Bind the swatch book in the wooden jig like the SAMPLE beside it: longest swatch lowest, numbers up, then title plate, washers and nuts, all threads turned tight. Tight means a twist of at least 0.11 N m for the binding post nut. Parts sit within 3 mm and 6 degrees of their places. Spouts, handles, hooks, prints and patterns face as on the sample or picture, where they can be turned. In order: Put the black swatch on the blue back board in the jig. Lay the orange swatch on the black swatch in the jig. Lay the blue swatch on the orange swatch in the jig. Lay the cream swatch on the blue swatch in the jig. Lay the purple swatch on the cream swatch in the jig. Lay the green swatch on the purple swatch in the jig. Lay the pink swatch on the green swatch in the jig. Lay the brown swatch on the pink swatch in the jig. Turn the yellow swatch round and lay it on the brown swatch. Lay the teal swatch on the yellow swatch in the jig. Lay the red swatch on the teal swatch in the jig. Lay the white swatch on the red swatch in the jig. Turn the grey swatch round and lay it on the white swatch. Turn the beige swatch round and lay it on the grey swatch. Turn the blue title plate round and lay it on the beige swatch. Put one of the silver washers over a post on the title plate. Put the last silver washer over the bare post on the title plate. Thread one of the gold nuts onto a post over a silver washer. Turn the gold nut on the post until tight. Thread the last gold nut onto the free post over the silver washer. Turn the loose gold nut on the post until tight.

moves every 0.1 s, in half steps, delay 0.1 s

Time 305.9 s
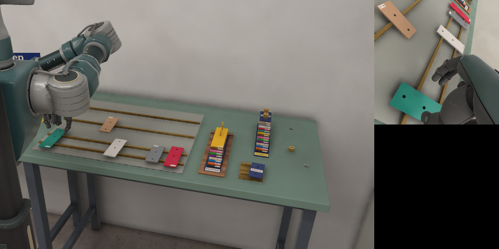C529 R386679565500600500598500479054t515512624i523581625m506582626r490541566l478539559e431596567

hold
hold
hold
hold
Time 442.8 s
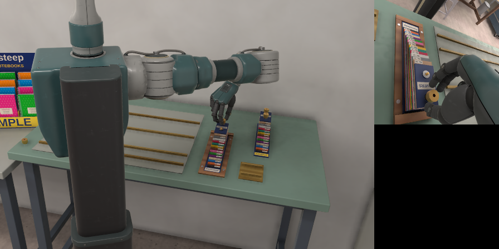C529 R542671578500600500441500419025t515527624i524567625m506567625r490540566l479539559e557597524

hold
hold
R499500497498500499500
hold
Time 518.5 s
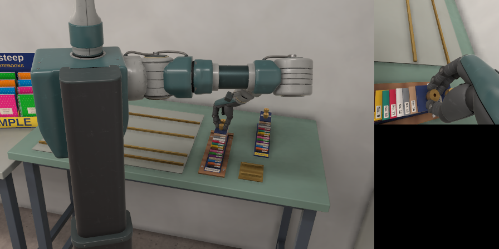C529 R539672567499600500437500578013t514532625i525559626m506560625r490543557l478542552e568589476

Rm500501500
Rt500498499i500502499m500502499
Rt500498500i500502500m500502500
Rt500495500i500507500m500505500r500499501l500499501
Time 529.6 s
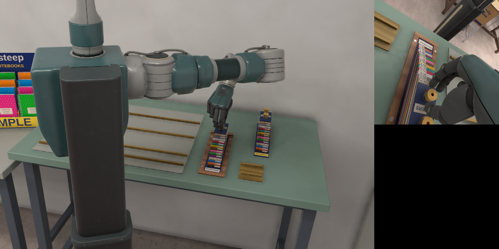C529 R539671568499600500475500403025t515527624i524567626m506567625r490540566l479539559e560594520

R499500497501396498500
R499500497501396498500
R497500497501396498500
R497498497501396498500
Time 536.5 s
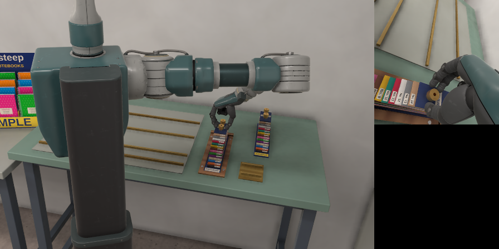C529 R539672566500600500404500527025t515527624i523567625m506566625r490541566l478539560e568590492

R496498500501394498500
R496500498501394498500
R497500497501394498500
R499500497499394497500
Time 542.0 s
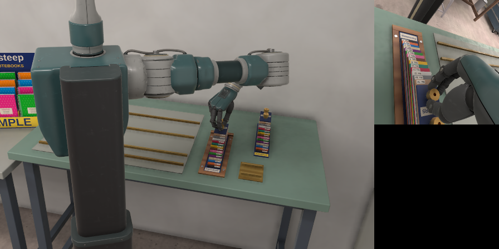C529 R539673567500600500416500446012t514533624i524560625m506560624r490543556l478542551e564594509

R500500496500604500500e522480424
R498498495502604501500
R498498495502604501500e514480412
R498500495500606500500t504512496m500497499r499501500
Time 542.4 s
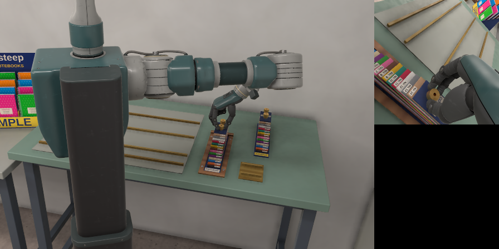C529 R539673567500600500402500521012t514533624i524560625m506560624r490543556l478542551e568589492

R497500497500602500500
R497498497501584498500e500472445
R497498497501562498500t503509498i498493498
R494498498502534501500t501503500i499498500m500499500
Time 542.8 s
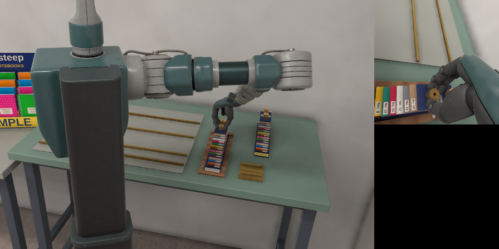C529 R539673567500600500437500577013t515533624i524561626m506560625r490543556l478542551e568583480

Rt499500500i500501500m500501500
R496498498501502498500t500499500m500501500
Rt500498499i500502499m500502499
Rt500498500i500502500m500502500
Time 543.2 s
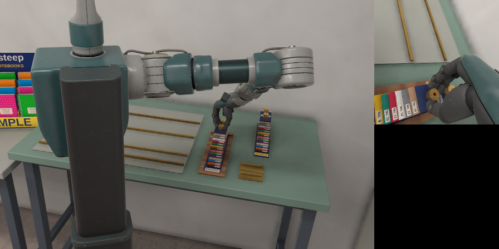C529 R539672567500600500439500579016t514531624i524563626m506562625r490543556l478542551e568582480

Rt500497500i500503500m500503500
Ri500504500r500499502l500499501
Rm500502500r500498503l500498504
Rm500502501r501497504l501497504
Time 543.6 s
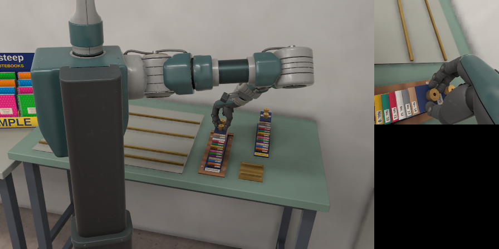C529 R539672567500600500439500579023t514528624i524567625m506565625r490542558l478541552e568582480

R498500499500496500500t501499501r500499505l501499505
R498498499500476500500
R498494499500450500500r500500504l500500503
R496494498500424500500r500500502
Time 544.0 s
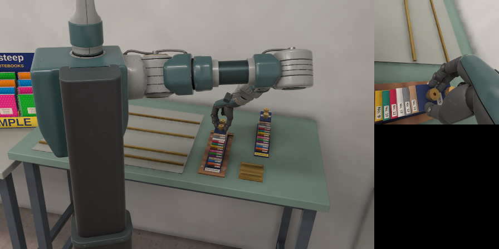C529 R539672567500600500425500566025t515527625i524567625m507567626r490541563l478539557e568585481

R496496500500404500500r500500502l500500502
R497496501500396500500r500500502
R497496501500394500500l501500501
R497498501500394500500
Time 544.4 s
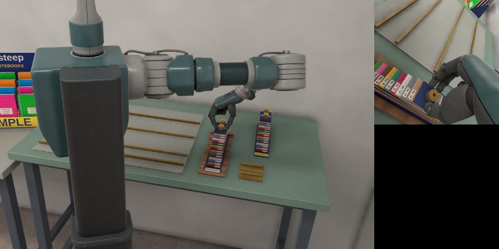C529 R539671567500600500400500497025t515527625i524567625m507567626r490541566l478539559e567590497

R498500499501394498500
R496500498501394498500
R496500498501394498500
R499500497499394497500
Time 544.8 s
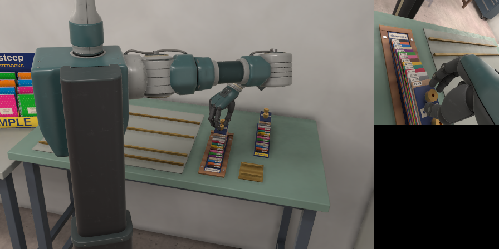C529 R539671567499600501432500427025t515527625i524567625m507567626r490541566l479539560e563595513

R499500497499394497500e480506552
R496500498501394498500
R498498499502394496500
R500500496502396496500
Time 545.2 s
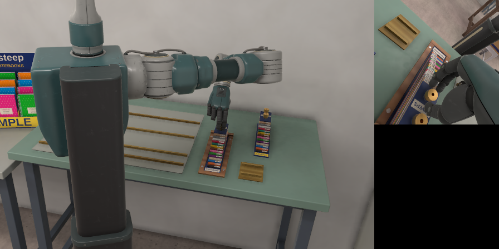C529 R539671567500600500515500401025t515527625i524567625m507567626r490541566l479539560e559596521

R497500497501396498500
R497500497501396498500
R497498497501396498500
R499498497500394500500
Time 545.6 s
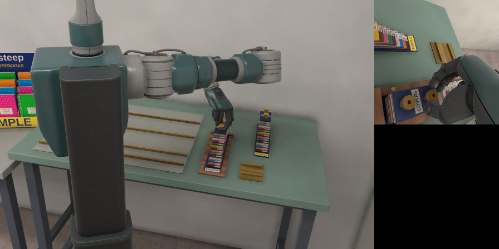C529 R538671567500600500574500433025t515527625i524567625m507567626r490541566l479539560e560596519

R499500497500394500500
R499502497501396498500
R497502497501396498500
R499500497501396498500
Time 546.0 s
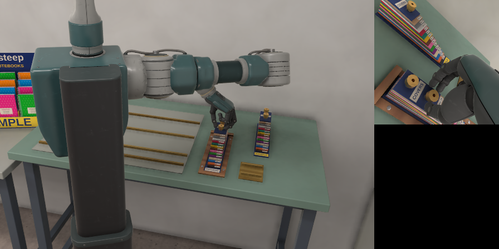C529 R538672567500600500600500506025t515527625i524567625m507567626r490541566l479539560e565594508

R500500496500398500500
R500500496500414500500e517484416
R499500497502438501500
R498500499502466501500
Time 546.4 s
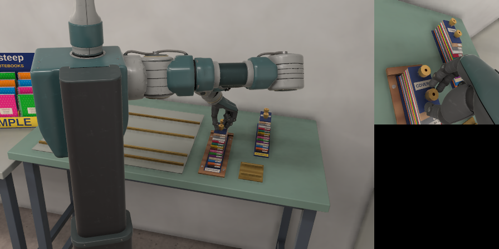C529 R538672567500600499576500565025t515527625i524567625m507567626r490541566l479539560e568590491

R500500500
hold
hold
hold
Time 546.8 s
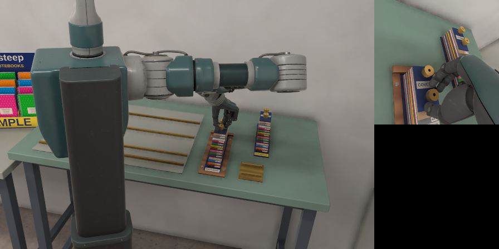C529 R538672567500600500573500568025t515527625i524567625m507567626r490541566l479539560e568589490

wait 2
R496498498t500504500i500497500m500497500
Rt500507500i500495500m500494500
Ri500494500
Rt500506500i500494500m500494500
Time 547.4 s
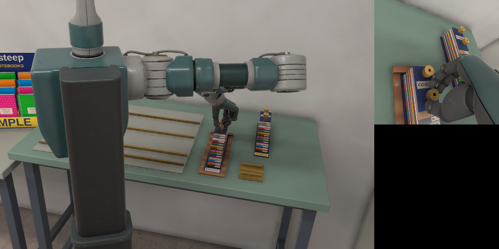C529 R538672567500600500573500568016t515532625i524563626m507562626r490541566l479539560e568590490

Rt500503499i499498500m500498499
Rt501509497i499497499m500496498r500500499l500500499
R499500497500504500500t502515495i498494498m499493497r500500497l500500497
R499502497500524500500t502518494i499492497m499492496
R498502499500550500500t502518494m499491496r500500497l501501497
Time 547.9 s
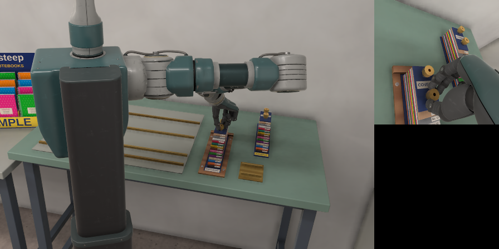C529 R538672567500600500575500566013t515533625i524562626m506561626r490541564l479539558e568590492

R498502499500578500500t501518494i498491497r500500497
R498502499500598500500l501501498
R498502499498608499500r500500497l500500498
R498502499498610499500e476514581
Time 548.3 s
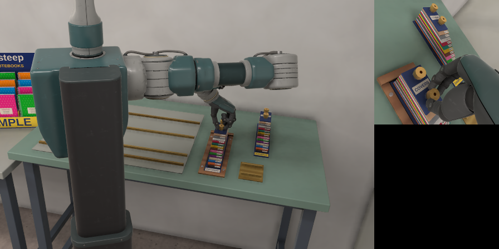C529 R538672567500600500600500499012t515534624i523561625m506560625r490541560l479540554e564595509

R498500499500610500500r500501497l500500498
R499500497500608500500
R499502497499608502500
R497502497499608502500r500501498l500501498
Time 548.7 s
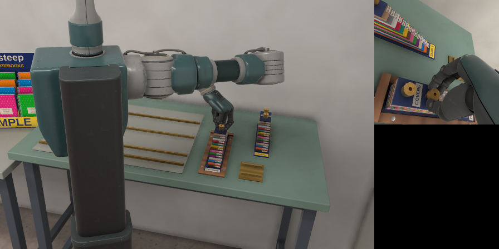C529 R538673567500600501575500434012t515534624i523561625m506560625r490541558l479540553e560596520

R497500497499610502500e494498515
R499500497499610502500
R500500496499608502500
R500500496500608500500
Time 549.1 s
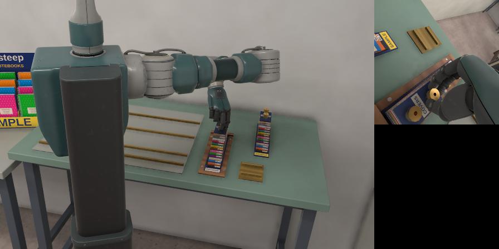C529 R539673567500600500503500400012t515534625i523561625m506560625r490542556l478541551e559596521

R500500496500608500500
R500500496502606501500
R500500496502590501500
R500500496502566501500
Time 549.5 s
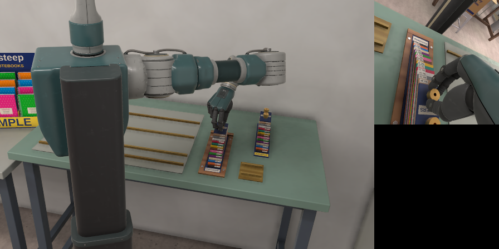C529 R539673567500600500431500428012t514533625i523561625m506560625r490542556l478541551e563595512

R497500497502536501500
R497500497
hold
R499500497500500500500
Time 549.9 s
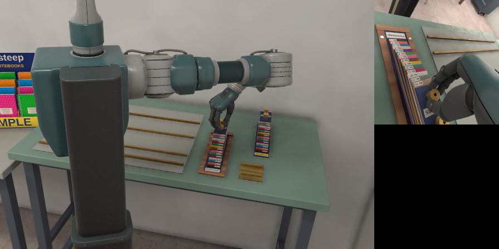C529 R539673567500600500416500445012t514533625i523561625m506560625r490542556l478541551e564594509

hold
hold
R497500497502520501500
R497500497500546500500
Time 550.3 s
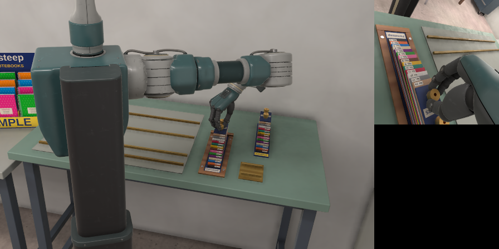C529 R539673567500600500413500450012t514533625i523561625m506560625r490542556l478541551e565593508

R500500496500568500500
R500500496500580500500e516486437
R499500497500574500500
R497500497500558500500
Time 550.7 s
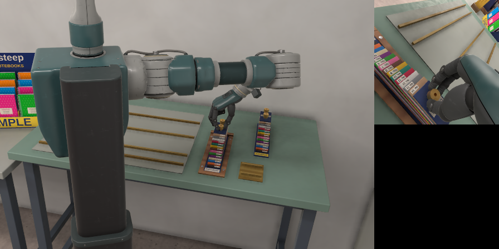C529 R539673567500600499400500501012t514534624i523561625m506561625r490542556l478541551e567591496

R497500497502532501500
hold
R498500499
hold
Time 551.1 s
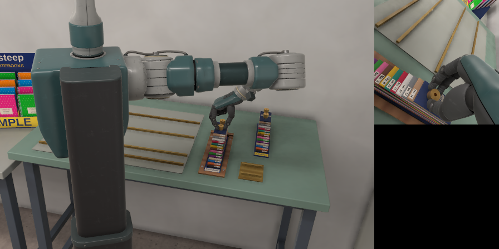C529 R539673567500600500401500515012t513534624i523561625m506561625r490542556l478541551e568589493

R498500499500504500500
R498500499500522500500
R497500497500544500500e504496465
R497500497500568500500
R499500497500584500500
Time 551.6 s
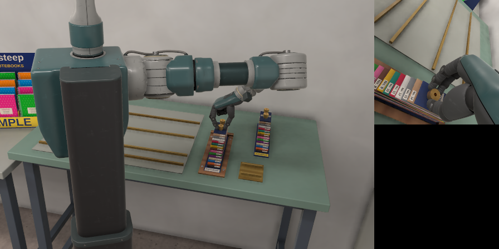C529 R539673567500600500407500538012t513534624i523561625m506561625r490542556l478541551e568587486

R499500497498576499500
R498500499500558500500e498476475
R498500499500532500500
hold
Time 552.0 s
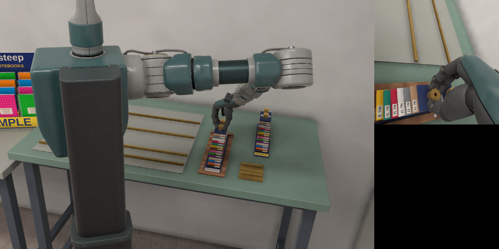C529 R539673566500600500437500577012t512534624i523561625m506561625r490542556l478541551e568582480

Rt506518494r499501500
hold
Rt504514496i499494498m500493498
Rt500505499i500498499m500498499r501500500
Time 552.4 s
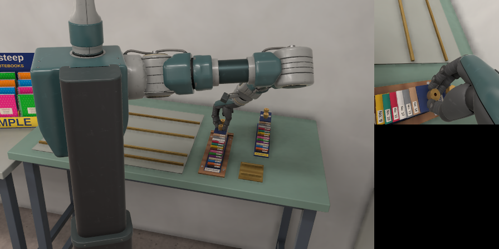C529 R539673566500600500438500578014t513533625i524562625m506562626r490543556l478541551e568582480

Rt499500500i500501500m500501500r501499500
Rt499499500m500501500
Rt499498500i499502500m500502500
Rt500498500i500502500m500502500
Rt500494500i500505500m500505500r500500501l500499501
Rt502495500m500503500r500498503l500499503
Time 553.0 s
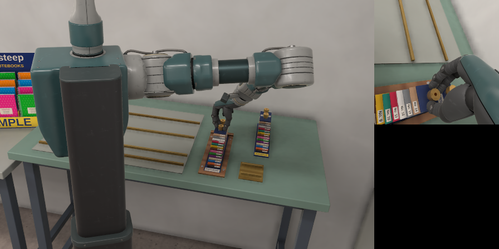C529 R539673566500600500438500578021t512529625i524565625m506565626r491542556l478541551e568582480

Rt502497500i500502500r499499506l500499503
Rr499499504l501499506
R498498499501498498500m501500500r500500503
R498496499500476500500t501500500r500500502l500500503
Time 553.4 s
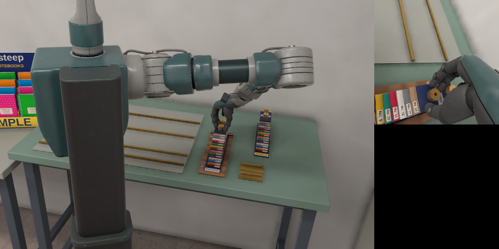C529 R539673566500600500438500578026t514526625i524567625m506567626r490540562l479539557e568582480

R496492498500450500500r500500502l500500502
R496492500502424501500r500500502
R497496501500406500500r500500502
R497496501500396500500r500500502l500500501
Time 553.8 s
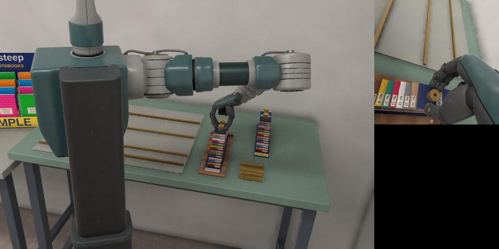C529 R539672566500600500407500536026t515526625i524567625m507567626r490540565l479539559e568588488

R497496501500394500500
R496498500500394500500
R496498498501394498500
R498500499501394498500
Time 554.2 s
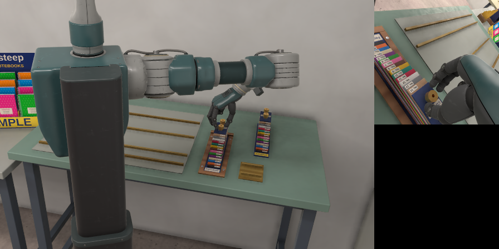C529 R539671567499600501409500459026t515526625i524567625m507567626r490540566l478539560e565593505

R498500499499394497500
R496500498499394497500
R497500497501394498500e481508549
R499500497501394498500
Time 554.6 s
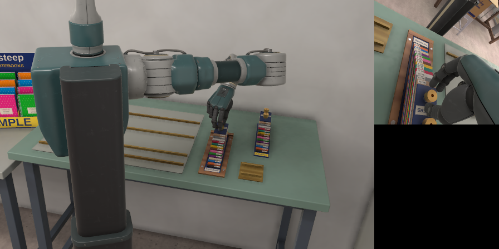C529 R538671567499600500466500406026t515526625i524567625m507567626r490540566l478539560e561596518

R499498497501396498500
R497500497501396498500
R497500497501394498500
R499500497501394498500
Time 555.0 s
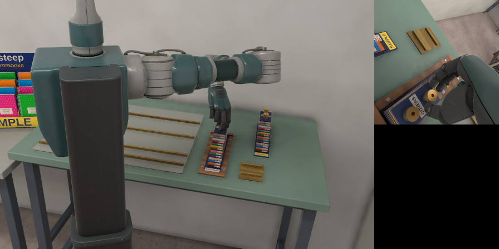C529 R538671567499600500543500410026t515526625i524567625m507567626r490540566l478539560e559596521

R499500497501396498500
R497500497501396498500
R497500497501396498500
R499500497501396498500
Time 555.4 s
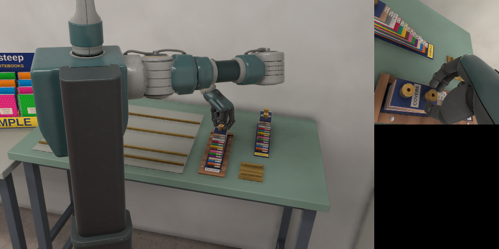C529 R538671567500600500595500467026t515526625i524567625m507567626r490540566l478539560e562595515

R499500497500396500500
R499500497500396500500
R500502496503398499500
R499502497503414499500
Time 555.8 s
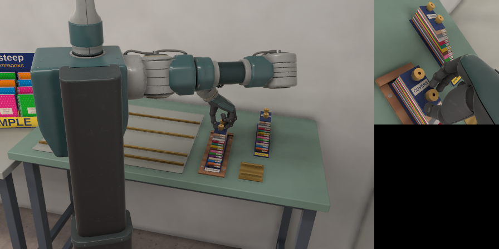C529 R538672567500600500590500543026t515526625i524567625m507567626r490540566l478539560e567591499

R499500497500436500500
R498500499500466500500
Re502512475
Re503516484
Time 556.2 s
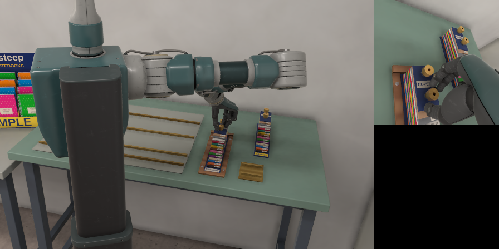C529 R538672567500600500573500568026t515526625i524567625m507567626r490540566l478539560e568588491

Re502514486
Re501512487
Re501512487
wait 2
R499500497t500504500i500497500m500496500
Rt500506500i500495500m500494500
Rt500506500i500495500m500494500
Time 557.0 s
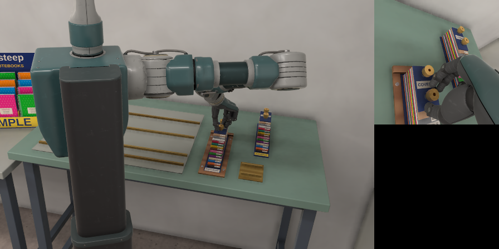C529 R538672567500600500573500568022t515528625i524566625m507565626r490540566l478539560e568588491

Rt500506500i500495500m500494500
Rt500503499i500498499m500498499
Rt501510497i499496499m499496498r500500499l501500499
R498500499t501516494i499493497m499493496r500500497l501500497
Rt502517494i499492497m499492496
R498498499500502500500t501517494i499490497m500492496r500500497l501500497
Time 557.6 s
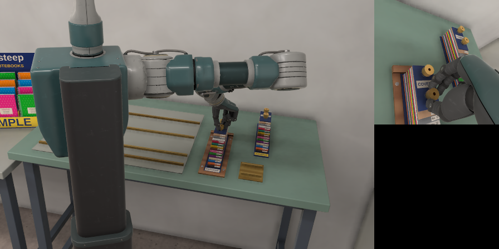C529 R538672567500600500573500568012t515534624i524562625m506560625r490540563l479539557e568588491

R498500499500522500500m500492497r500500497
R498502499500542500500i498490497l500500498
R498502499500552500500r500500497l500500498
R498500499500550500500
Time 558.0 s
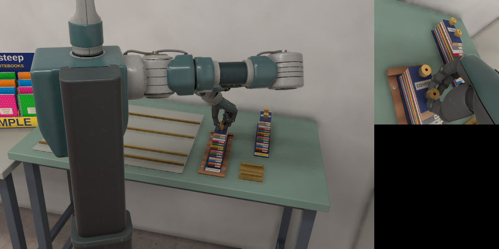C529 R538673567500600500588500547011t513534624i524561625m506560625r490540560l479539555e567591498

R499500497500532500500t505516495r500501497l500501498
hold
hold
R497502497500520500500t506517495i498492498r499501499l500501498
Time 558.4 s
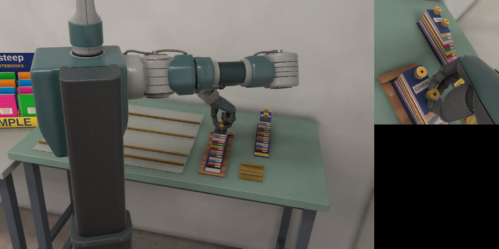C529 R538673567500600500594500534011t512534624i524561625m506560625r490541557l479540553e566592501

R498502499500544500500
R498500499500564500500
R498502499500578500500t506517494i498492497r500501499
R498502499500572500500
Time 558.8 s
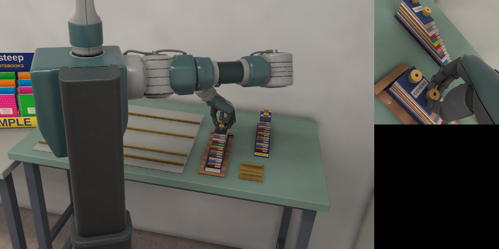C529 R538673567500600501600500491011t513534624i524561625m506560625r490542557l478541551e564595511

R498500499497554501500
R499500497499530502500
R499500497500512500500t507517494r500501500
hold
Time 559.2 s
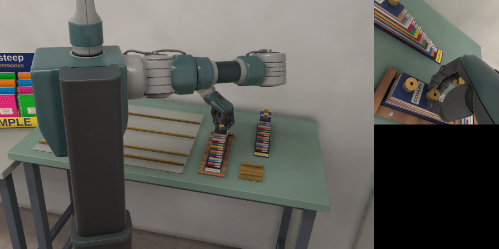C529 R538673567500600500594500466011t513534624i524560625m506560625r490542556l478541551e562596515

hold
R499500497500520500500
R499500497500544500500t508517494
R498502499500564500500
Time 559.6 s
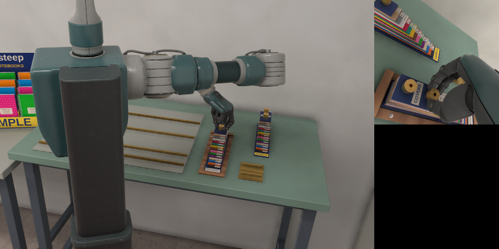C529 R538673567500600500588500452012t513534624i524560625m506560625r490543556l478541551e561597517

R499502497500576500500
R499500497500572500500
R499500497500556500500e494498513
R497500497502530501500
